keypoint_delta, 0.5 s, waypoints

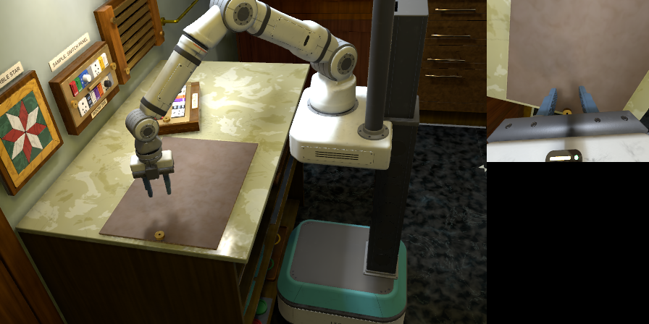R -320 850 1017, -1 100 1, 99 1 12, 41. Base. Camera 940, -6 60 80, 100 9 0

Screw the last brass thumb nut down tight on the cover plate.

R508526406524500458478500539 B500500500
